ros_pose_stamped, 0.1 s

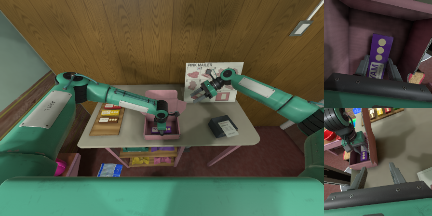R 607 -197 1035, -13 77 -63, 99 3 -16, 56. L 480 1 874, 0 -1 -100, -100 -2 0, 43. Base. Head 0 50. Camera 133 -2 1506, 64 0 -77, 0 -100 0
right_pose: {position: {x: 0.6072, y: -0.1967, z: 1.0346}, orientation: {x: -0.652, y: -0.625, z: -0.243, w: 0.354}}
right_gripper: {position: 0.0561}
left_pose: {position: {x: 0.4796, y: 0.0010, z: 0.8736}, orientation: {x: 0.714, y: -0.701, z: 0.002, w: 0.003}}
left_gripper: {position: 0.0431}
base: {forward: 0.0000, left: 0.0000, turn_left: 0.000}
head: {pan: 0.001, tilt: 0.871}

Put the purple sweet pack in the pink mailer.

right_pose: {position: {x: 0.6073, y: -0.1967, z: 1.0345}, orientation: {x: -0.652, y: -0.625, z: -0.243, w: 0.354}}
left_pose: {position: {x: 0.4796, y: 0.0011, z: 0.8737}, orientation: {x: 0.713, y: -0.701, z: 0.001, w: 0.003}}
left_gripper: {position: 0.0561}
base: {forward: 0.0001, left: 0.0000, turn_left: 0.000}
